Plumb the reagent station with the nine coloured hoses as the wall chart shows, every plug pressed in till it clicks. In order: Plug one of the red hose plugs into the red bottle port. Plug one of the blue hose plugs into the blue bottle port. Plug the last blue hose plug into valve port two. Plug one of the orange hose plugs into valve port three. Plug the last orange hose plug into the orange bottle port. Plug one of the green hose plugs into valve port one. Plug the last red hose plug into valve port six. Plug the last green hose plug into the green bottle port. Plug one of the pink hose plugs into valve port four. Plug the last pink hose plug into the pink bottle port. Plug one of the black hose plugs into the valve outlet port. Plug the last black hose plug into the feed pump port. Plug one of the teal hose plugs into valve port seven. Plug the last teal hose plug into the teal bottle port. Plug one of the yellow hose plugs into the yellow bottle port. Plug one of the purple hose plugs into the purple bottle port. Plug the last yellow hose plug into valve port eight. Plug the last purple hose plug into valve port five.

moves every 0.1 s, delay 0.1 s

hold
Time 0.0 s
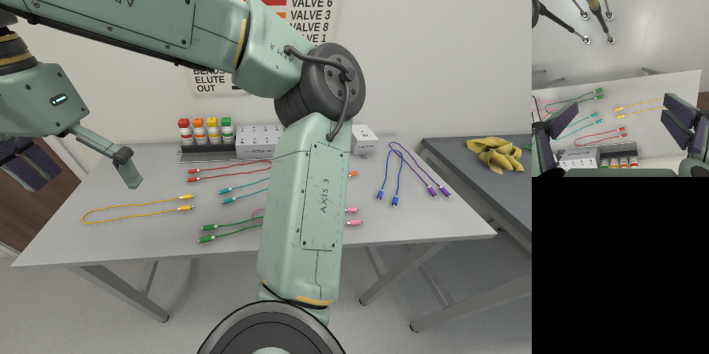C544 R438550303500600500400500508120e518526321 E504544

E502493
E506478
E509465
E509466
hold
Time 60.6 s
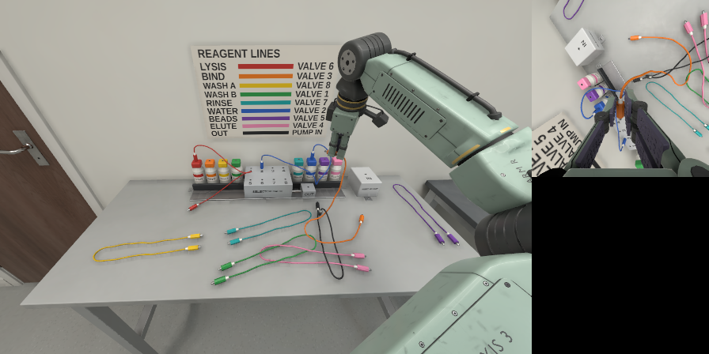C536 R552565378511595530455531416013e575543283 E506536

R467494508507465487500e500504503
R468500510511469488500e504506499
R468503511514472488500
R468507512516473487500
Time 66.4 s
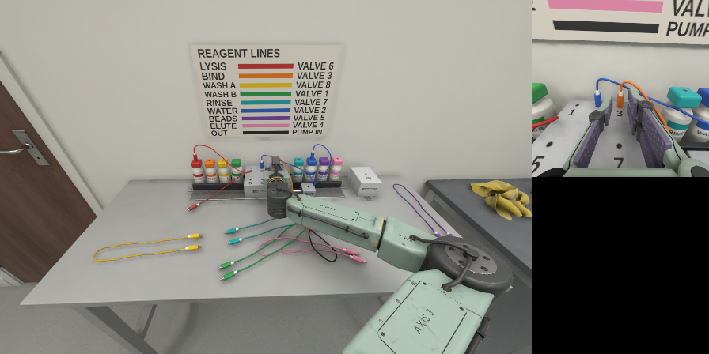C536 R510601410499517598600497502025e579579293 E506536

R502490453486500499500
R502488447480500499500
R502487443477500499500e500434461
R501486441475501500520e501455462
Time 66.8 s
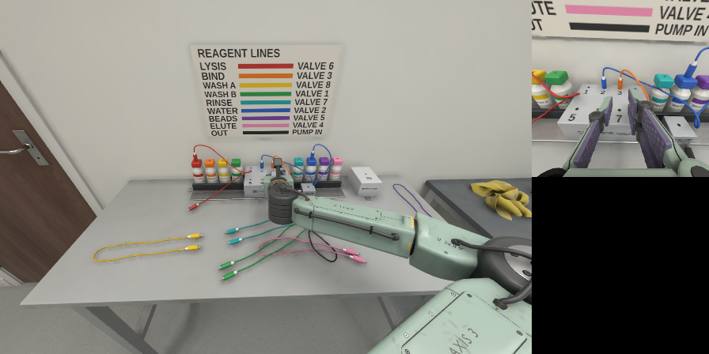C536 R510597391499534594600497502025e583562281 E506536

R502487445476503504500e505485469
R503488451478506509500e507501476
R507489463483513516500
R510490475487521522500
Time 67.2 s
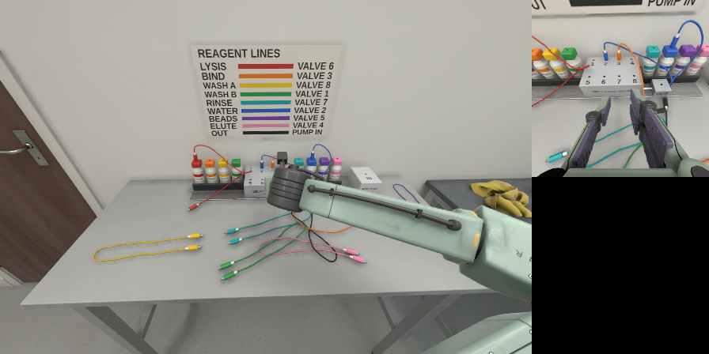C536 R511592368500562578600504498035e584552267 E506536

R515491484489526526500
R518493490491529527500
R521494493491532528500e503504491
R521496495491532526500e502501492
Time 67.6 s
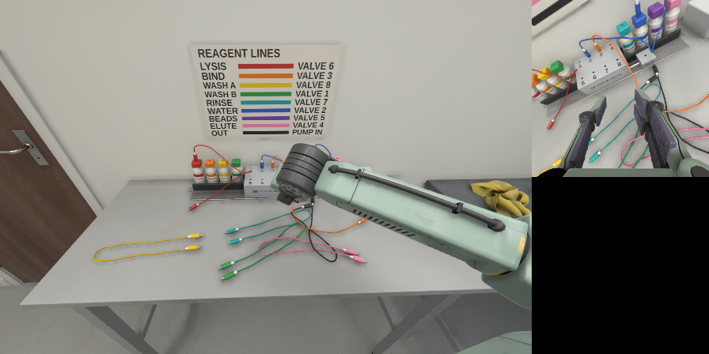C536 R517588360500574568586534462045e586554262 E506536

R522497496492533525500e502501493
R523498497492534524500e501500494
R523498498492534523500e501498494
R522499498493534522500e500497494
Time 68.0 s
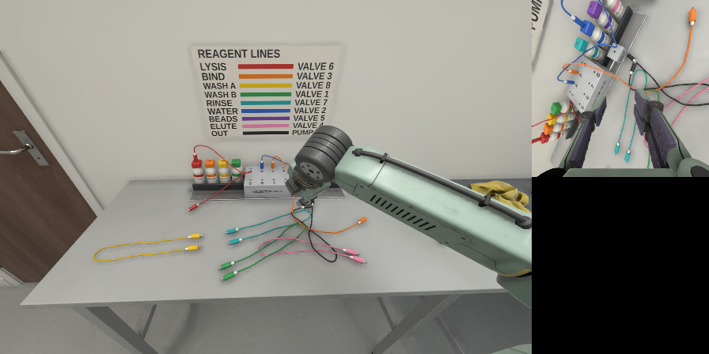C536 R526587358502581559542553426045e587555259 E506536

R522499498493535521500e499496495
R523500499493536521500e498495496
R524500499493537520500e497493498
R523501499493537518500e498492497
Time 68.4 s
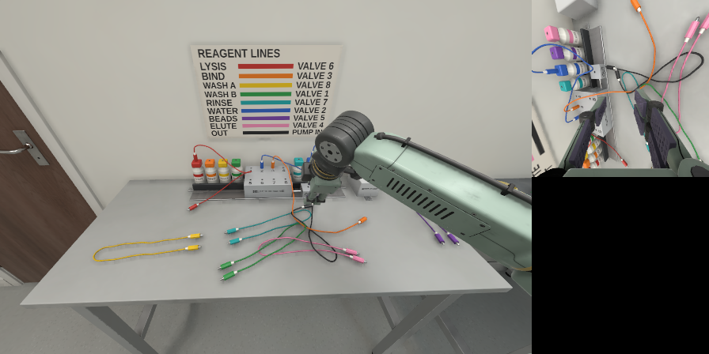C536 R535586357502587549485549414045e587554257 E506536

R522502500493537516500e497490499
R522503500493538516500e496490501
R522503500493538515500e496489500
R523504500493539514500e499499505
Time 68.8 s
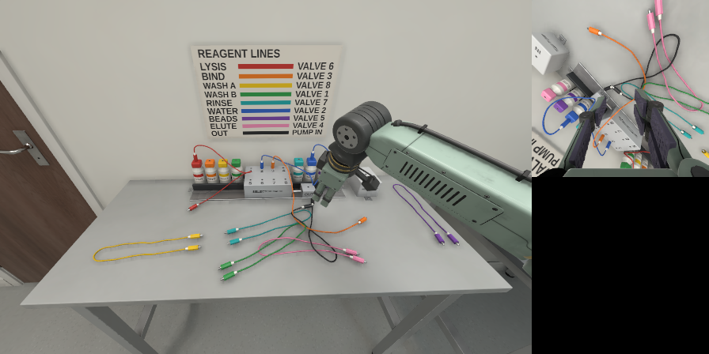C536 R544587357504592539432531434045e586550256 E506536

R523504500494539513500e501506508
R522506501494540512500
R522506501494540510500
R521507501494540509500
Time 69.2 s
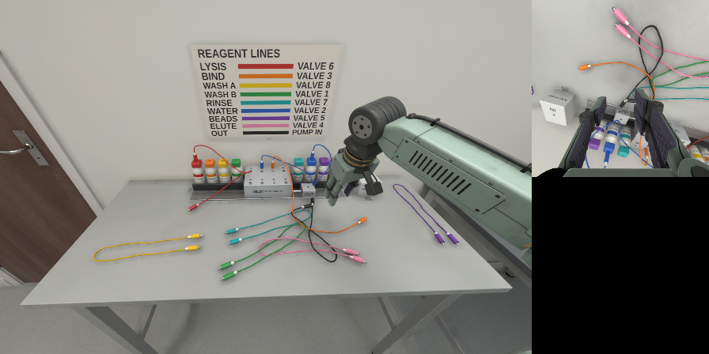C536 R554589356504596529403510480045e586551258 E506536

R521509500494540508500e499502509
R520510501494540507500e500505511
R519512501494542506500e499502510
R517514501495541505500e497496508
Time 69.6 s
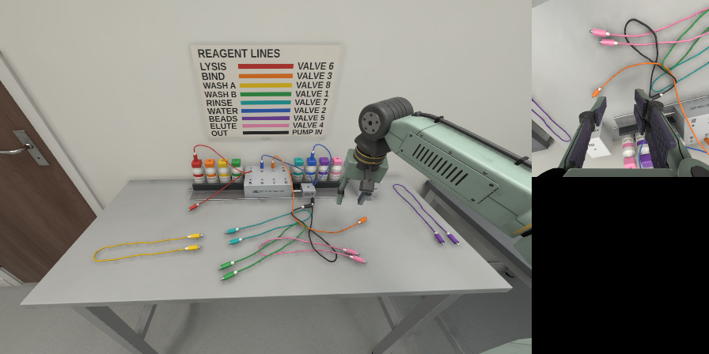C536 R563592357505598517407499536045e585551261 E506536

R515517500495541504500e497496507
R512517500495539503500e497497509
R508517500496532502500e497497508
R505514501497523500500
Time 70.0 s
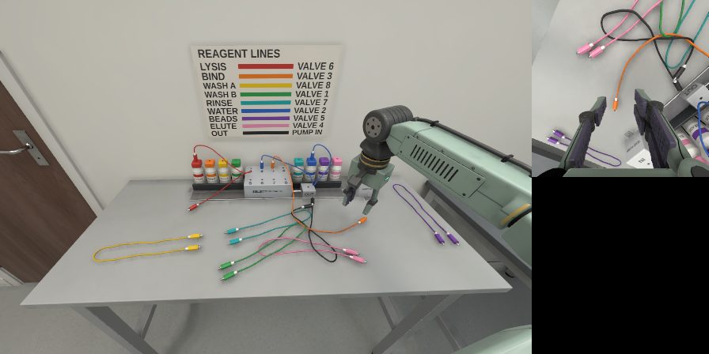C536 R569599357506600506443498582045e584549265 E506536

R503509500499514500500
R501504500500506500500
hold
hold
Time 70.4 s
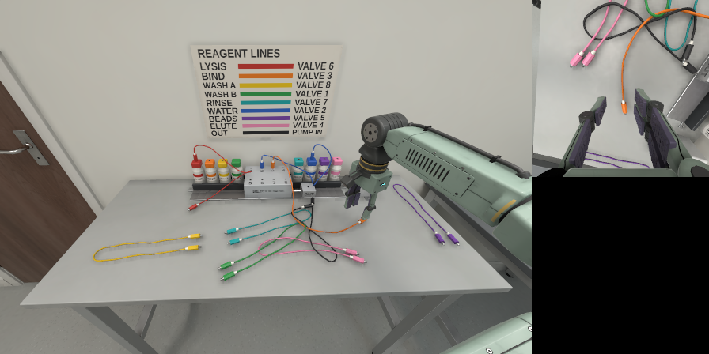C536 R570603357506600502463500593045e584549267 E506536

hold
R500502500500499500478
R501505500
R501513501500498500500
R502520502500497500500
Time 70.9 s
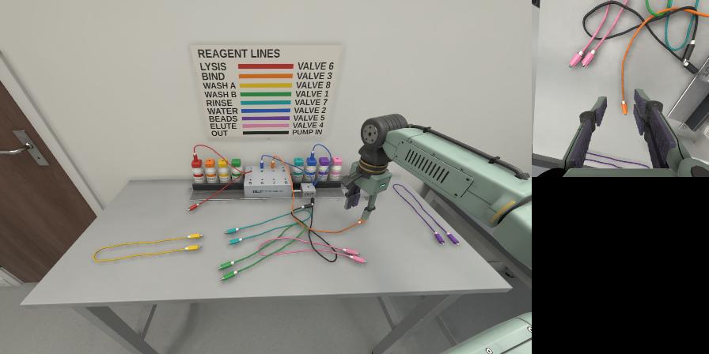C536 R571604357506600503463500593041e584550267 E506536

R502526502500496500500
R503527501500496500500
R502526501500497500500e503510501
R502523500500498500500
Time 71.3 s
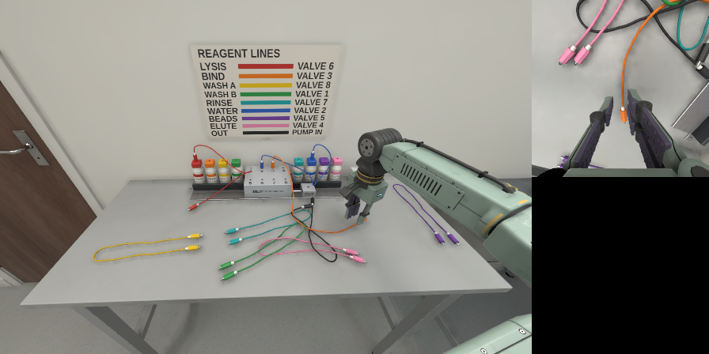C536 R571613357506600503458500591023e586555267 E506536

R500517500
R500512500
R500506500
R500504500
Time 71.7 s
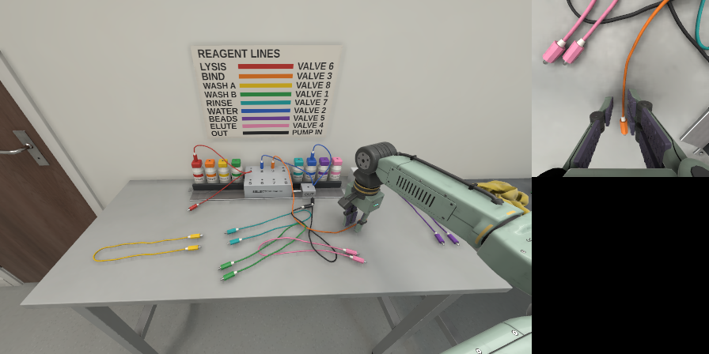C536 R572621357506600503457500590023e586558267 E506536

hold
hold
R500500500500500500477
hold
